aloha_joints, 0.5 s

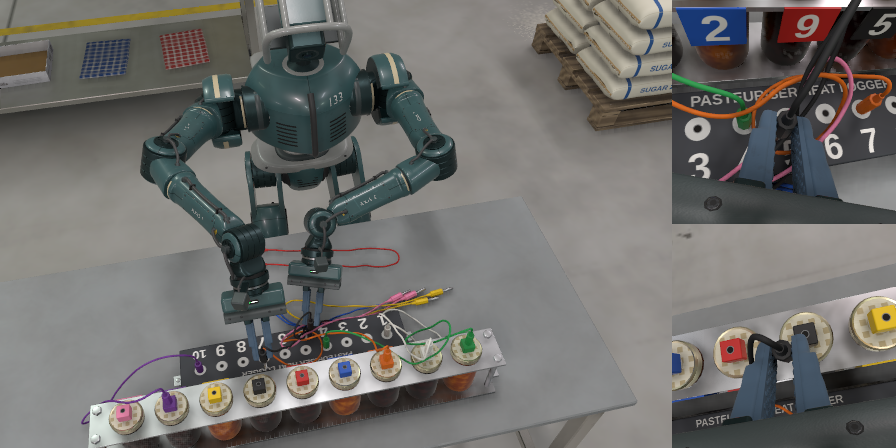R joints 113 24 -111 58 94 -61 35, 710 -202 1054, 59 0 -80, 0 -100 0, 14. L joints 98 5 -102 83 56 -59 72, 589 -93 937, 67 -24 -70, -33 -94 0, 13. Torso joints 318. Base. Camera 1271 -176 2050, -64 13 -76, 21 98 -1
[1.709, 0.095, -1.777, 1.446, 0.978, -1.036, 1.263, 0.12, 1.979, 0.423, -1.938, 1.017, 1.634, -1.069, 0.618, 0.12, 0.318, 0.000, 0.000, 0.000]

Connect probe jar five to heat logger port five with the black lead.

[1.698, 0.078, -1.777, 1.410, 0.981, -1.024, 1.246, 0.00, 1.967, 0.419, -1.933, 0.991, 1.635, -1.063, 0.598, 0.00, 0.318, 0.000, 0.000, 0.000]
